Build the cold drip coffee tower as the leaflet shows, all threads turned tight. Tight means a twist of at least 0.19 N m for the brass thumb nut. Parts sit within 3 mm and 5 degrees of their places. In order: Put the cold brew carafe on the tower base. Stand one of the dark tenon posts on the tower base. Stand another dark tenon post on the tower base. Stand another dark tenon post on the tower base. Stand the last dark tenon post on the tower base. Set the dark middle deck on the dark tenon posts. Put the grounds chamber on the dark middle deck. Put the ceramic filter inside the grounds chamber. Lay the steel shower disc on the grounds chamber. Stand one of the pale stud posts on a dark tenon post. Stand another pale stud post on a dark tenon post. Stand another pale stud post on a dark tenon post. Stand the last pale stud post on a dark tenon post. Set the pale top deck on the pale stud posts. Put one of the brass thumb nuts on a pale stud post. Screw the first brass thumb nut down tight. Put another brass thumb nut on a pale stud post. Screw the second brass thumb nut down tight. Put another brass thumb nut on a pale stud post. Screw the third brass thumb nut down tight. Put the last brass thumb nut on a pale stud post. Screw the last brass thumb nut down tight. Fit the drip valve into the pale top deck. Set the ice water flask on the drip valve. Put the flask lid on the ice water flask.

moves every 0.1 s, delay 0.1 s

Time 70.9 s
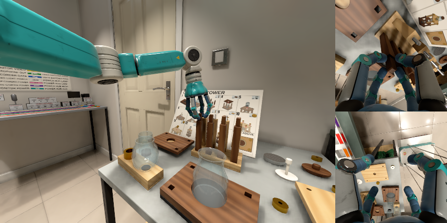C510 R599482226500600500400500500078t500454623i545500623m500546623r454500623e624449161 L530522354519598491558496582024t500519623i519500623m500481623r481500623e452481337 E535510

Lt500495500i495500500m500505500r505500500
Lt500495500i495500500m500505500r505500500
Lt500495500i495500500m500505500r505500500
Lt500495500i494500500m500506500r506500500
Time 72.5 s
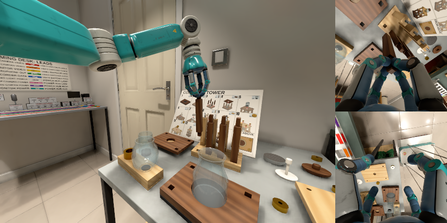C510 R599482226500600500400500500078t500454623i545500623m500546623r454500623e624449161 L526499349519598491559496581005t500508622i509500622m500490623r491500622e450469337 E535510

L471469450500504502500e475481498
L471470450500504502500e476476496
L471470449500504502500e480477495
L471473449500504502500e484481495
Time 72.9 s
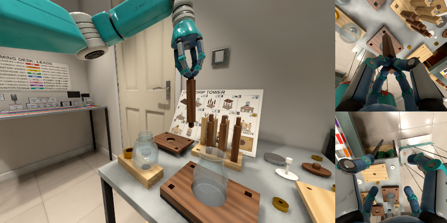C510 R599482226500600500400500500078t500454623i545500623m500546623r454500623e624449161 L514485328516598492563496578005t500508622i509500622m500490623r491500622e439460336 E535510

L473489453500504502500e484488496
L476509459500503501500e485498498
L486533474
L495551490499501501500
